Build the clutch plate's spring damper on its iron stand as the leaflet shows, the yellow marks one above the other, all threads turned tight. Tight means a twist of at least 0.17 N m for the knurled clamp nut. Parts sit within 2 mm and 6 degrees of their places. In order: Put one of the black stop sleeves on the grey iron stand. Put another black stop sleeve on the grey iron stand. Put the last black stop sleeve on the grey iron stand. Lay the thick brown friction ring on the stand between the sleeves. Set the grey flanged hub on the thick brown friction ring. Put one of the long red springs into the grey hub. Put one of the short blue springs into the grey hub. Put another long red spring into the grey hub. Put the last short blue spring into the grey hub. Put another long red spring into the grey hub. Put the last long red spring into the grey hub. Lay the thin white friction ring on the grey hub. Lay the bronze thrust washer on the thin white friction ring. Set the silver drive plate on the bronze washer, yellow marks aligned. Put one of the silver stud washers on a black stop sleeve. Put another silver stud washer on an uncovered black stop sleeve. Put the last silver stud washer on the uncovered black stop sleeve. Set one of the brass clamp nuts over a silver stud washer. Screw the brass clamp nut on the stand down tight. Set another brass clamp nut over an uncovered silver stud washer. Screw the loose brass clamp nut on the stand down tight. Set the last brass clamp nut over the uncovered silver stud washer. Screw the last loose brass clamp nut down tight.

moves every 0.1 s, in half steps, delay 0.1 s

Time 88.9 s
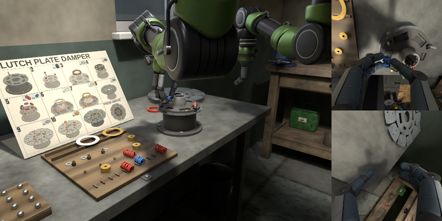C519 R570550511484579559479439576060t500461645i512538646m488538646e597512409 L502558454506600506567491574015t500517645i512484647m488485647e514509356

hold
L500506497
L500502497
hold
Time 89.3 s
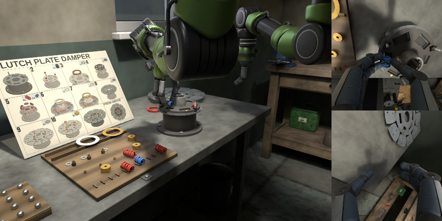C519 R570550511484579559479439576060t500461645i512538646m488538646e597512409 L502561455506600507567490574015t500517645i512484647m488485647e514509356

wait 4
L501498496
hold
hold
L500498497
hold
hold
L496500499497506497500
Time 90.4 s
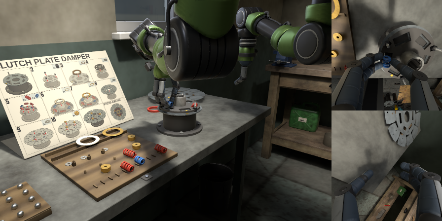C519 R570550511484579559479439576060t500461645i512538646m488538646e597512409 L502561455506600507567490574015t500517645i512484647m488485647e515509356

L494504501497508495500
L494508501497508495500
L498512499
L503510497
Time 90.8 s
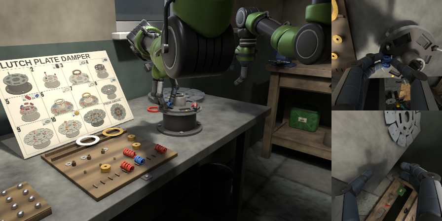C519 R570550511484579559479439576060t500461645i512538646m488538646e597512409 L501562455509599505569490572015t500517645i512484647m488485647e513509358

L504506495
hold
hold
hold
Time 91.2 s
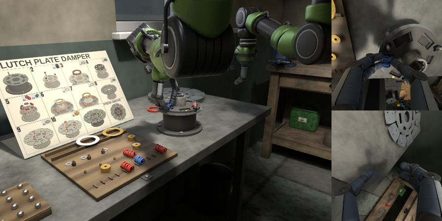C519 R570550511484579559479439576060t500461645i512538646m488538646e597512409 L501563455509599505569490571015t500517645i512484647m488485647e513509358

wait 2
L500498497t500495498i500504499m500504499
L498498496t500498500i500501500m500501500
Lt500501500i500499500m500499500
L497494497t500502500i500498500m500498500
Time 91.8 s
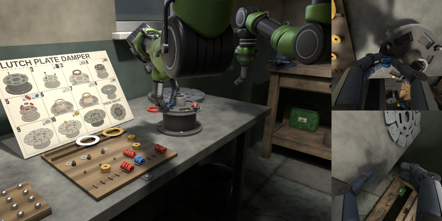C519 R570550511484579559479439576060t500461645i512538646m488538646e597512409 L501563454509599505569490571016t500517646i512484647m488484647e513509358

L497474495t500503500i500496500m500497500
L492452491i500497500
L481440469500498503500m500497500
L468446444497496503500
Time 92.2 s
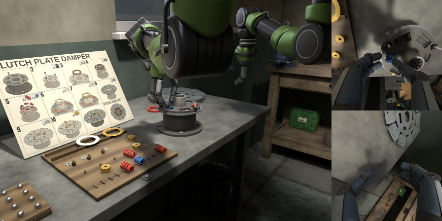C519 R570550511484579559479439576060t500461645i512538646m488538646e597512409 L500559454509599505569490571022t500520646i512481647m488482647e513509357

L455476412496494505500
L446506395496492505500
L440538386496492505500
L440554386495490506500
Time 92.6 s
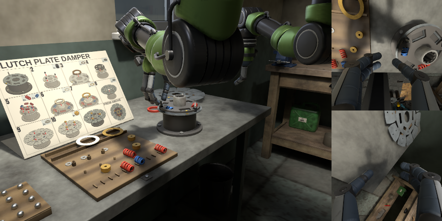C519 R570550511484579559479439576060t500461645i512538646m488538646e597512409 L493556441507600504567492574023t500521646i512480647m488480647e515511350

L440564386495490506500
L442566387495490506500
L442568390495492506500
L444566391495492506500
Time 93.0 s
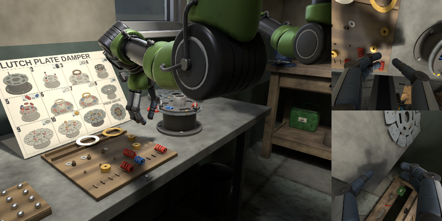C519 R570550511484579559479439576060t500461645i512538646m488538646e597512409 L483566423504600502563496577023t500521646i512480647m488480647e519512338

L451560404495492506500
L461548420
L474532449499496504500
L487518472
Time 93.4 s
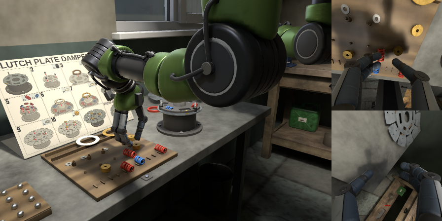C519 R570550511484579559479439576060t500461645i512538646m488538646e597512410 L475575409501600501560499580023t500521646i512480647m488480647e523512332

hold
hold
hold
hold
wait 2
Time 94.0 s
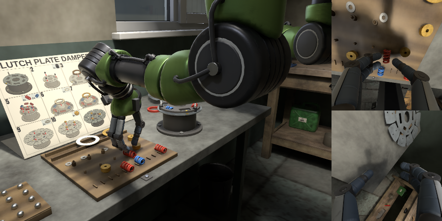C519 R570550511484579559479439576060t500461645i512538646m488538646e597512410 L474576406500600500560500580023t500521646i512480647m488480647e525512331

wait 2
L501516498
L502532501
L502536501
L500526500
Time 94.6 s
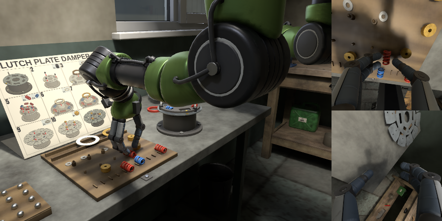C519 R570550511484579559479439576060t500461645i512538646m488538646e597512410 L474579407500600500560500580023t500521646i512480647m488480647e524512332

hold
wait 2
L501500498
hold
hold
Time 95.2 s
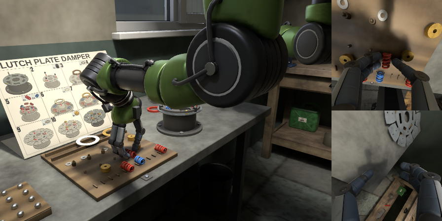C519 R570550511484579559479439576060t500461645i512538646m488538646e597512410 L474582407500600500560500580023t500521646i512480647m488480647e524512332

Lt500494500i500506500m500507500
hold
Lt500494500i500506500
Lt500498499i500502499m500503499
Lt500494497i500504498m500505497
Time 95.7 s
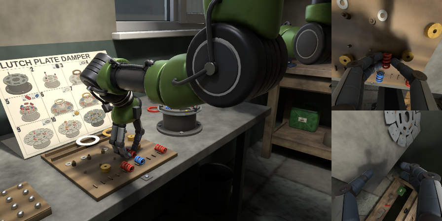C519 R570550511484579559479439576060t500461645i512538646m488538646e597512410 L474582407500600500560500580016t500517646i512484647m488484648e524512332

Lt500492496i500506497m500507497
L503484503500504500500m500506498
L505456509500512500500i500505498
L513430531501526498500t500493498
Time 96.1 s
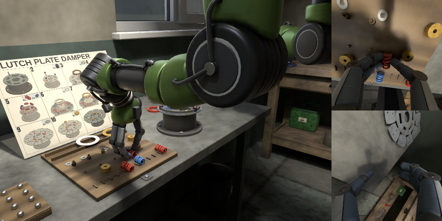C519 R570550511484579559479439576060t500461645i512538646m488538646e597512410 L474582407500600500560500580015t500516645i512484647m488484647e524512332

L526418564501540498500
L536418593503552497500
L542420613503558497500
L546422619502562494500
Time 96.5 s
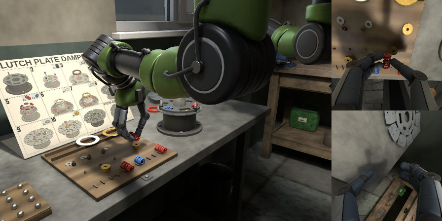C519 R570550511484579559479439576060t500461645i512538646m488538646e597512410 L477570415501600501573499568015t500516645i512484647m488484647e520512337

L546422622502562494500
L546426622502562494500
L546432624502562494500
L548446628502562494500
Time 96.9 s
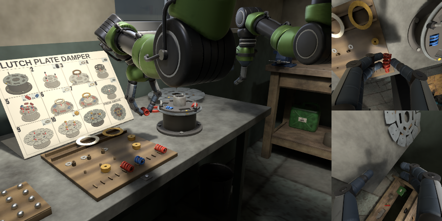C519 R570550511484579559479439576060t500461645i512538646m488538646e597512410 L484558434504600501592496540015t500516645i512484646m488484647e511510353

L552462634502562494500
L552484634501562493500
L550508630501560493500
L540530604501554496500
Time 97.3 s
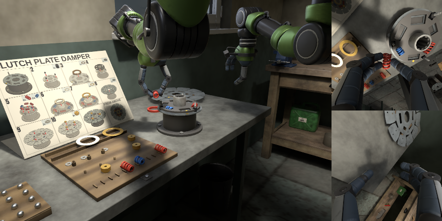C519 R570550511484579559479439576060t500461645i512538646m488538646e597512409 L492552456507600500600493506015t500516645i512484646m488484647e505501375

L527552563501540496500
L514556524501526498500
L506542502
L501522496
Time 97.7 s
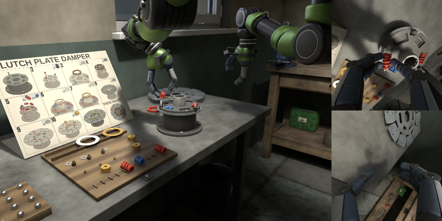C519 R570550511484579559479439576060t500461645i512538646m488538646e597512409 L497558469509600497598490481015t500516645i512484646m488484647e502489393

hold
hold
hold
hold
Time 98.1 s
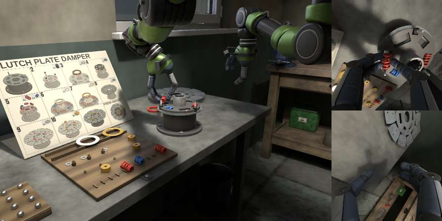C519 R570550511484579559479439576060t500461645i512538646m488538646e597512409 L497561469509600498597491479015t500516645i512484646m488484647e502488394

hold
hold
hold
hold
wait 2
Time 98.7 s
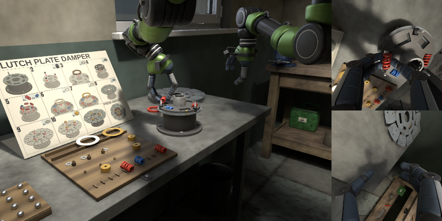C519 R570550511484579559479439576060t500461645i512538646m488538646e597512409 L497562469509600498597491479015t500516645i512484646m488484647e502488394

L498498496
hold
L499498494
L501498496
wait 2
L501502498498504499500
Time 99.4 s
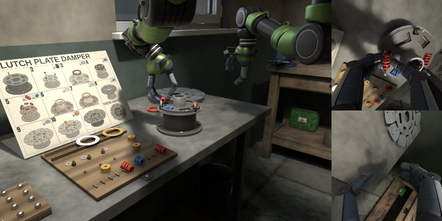C519 R570550511484579559479439576060t500461645i512538646m488538646e597512409 L497561469509600498597491479015t500516645i512484646m488484647e502488394

L498506499497508500500
L498508499
L500510497
L501508496
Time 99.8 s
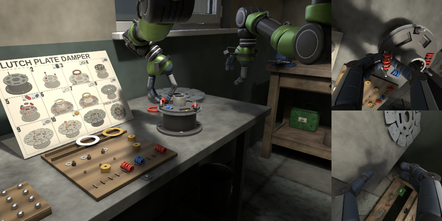C519 R570550511484579559479439576060t500461645i512538646m488538646e597512409 L497563469509600496597490476015t500516645i512484646m488484647e501486396

L501504493
hold
hold
hold
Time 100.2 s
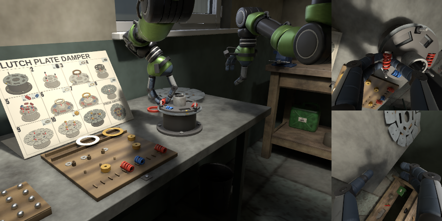C519 R570550511484579559479439576060t500461645i512538646m488538646e597512409 L497563469509600496597491476015t500516645i512484646m488484647e501486396

hold
Lt500497499i500503499m500503499
L498498496t500499500i500500501m500500501
Lt500502500i500498500m500498500
L497494497t500503500i500497500m500497500
L496472499t500503499i500497499m500497499
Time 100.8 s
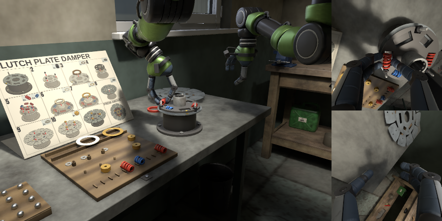C519 R570550511484579559479439576060t500461645i512538646m488538646e597512409 L497563469509600496597491476018t500518646i512483647m488483648e501486396

L493450499502500507500t500502500i500498500
L495438493506498528500m500498500
L500442487511494550500t500501500m500499500
L499452456512482558500
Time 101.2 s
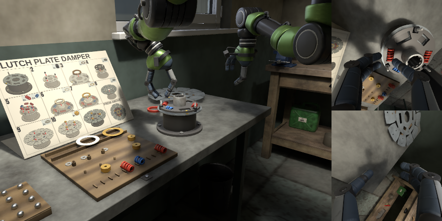C519 R570550511484579559479439576060t500461645i512538646m488538646e597512409 L496557469502600498597498476023t500520645i512480647m488480647e502488394

L492466417510466552500
L483482381505454532500
L476500363502446510500
L472518359502444488500
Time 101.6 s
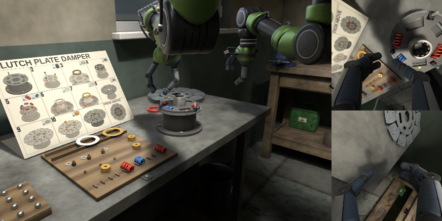C519 R571550511484579559479439576060t500461645i512538646m488538646e597512409 L494552457476597500597524494024t500521645i512480647m488480647e511501377

L471536364503444474500
L472550365506444464500
L474558366511444460500
L477562366511444468500
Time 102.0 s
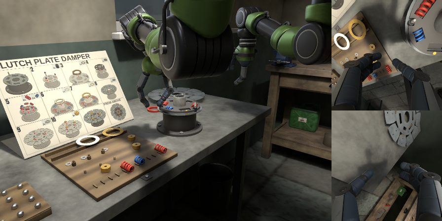C519 R570550511484579559479439576060t500461645i512538646m488538646e597512409 L489558435490599497596510524024t500521645i512480647m488480647e513509357

L477564366509442479500
L478564367503442493500
L478564367500442500500
L481556377499448504500
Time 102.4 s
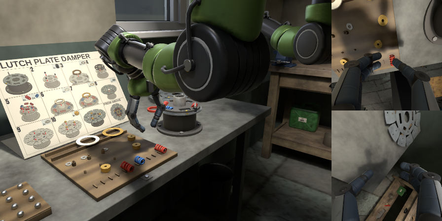C519 R570550511484579559479439576060t500461645i512538646m488538646e597512409 L486568414503600501584497554024t500521645i512480647m488480647e520512337

L483548394498454506500
L487534423499468504500
L493522454497480503500
L498510478
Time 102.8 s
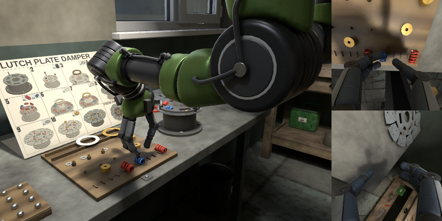C519 R570550511484579559479439576060t500461645i512538646m488538646e597512410 L483575398501600500569499572024t500521645i512480647m488480647e531511325

L500504490499496502500
hold
hold
hold
L501498498
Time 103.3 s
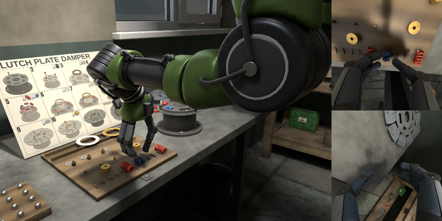C519 R570550511484579559479439576060t500461645i512538646m488538646e597512410 L483576396500600500567500574024t500521645i512480647m488480647e533511324

hold
L500498500
L502498501
hold
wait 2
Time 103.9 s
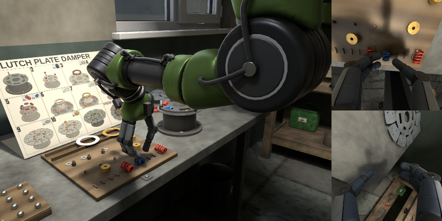C519 R570550511484579559479439576060t500461645i512538646m488538646e597512410 L483576397500600500567500574024t500521645i512480647m488480647e532511324

L500518500i500501500m500502500
L500534500500498500500t500499500m500501500
L500536500
L500526500
hold
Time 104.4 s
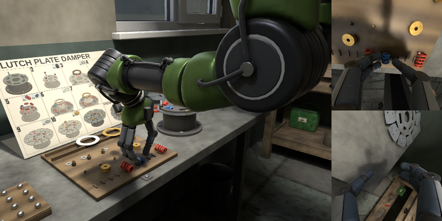C519 R570550511484579559479439576060t500461645i512538646m488538646e597512410 L483580397500600500567500575022t500520645i512481647m488481647e532511324

L501506498
hold
hold
hold
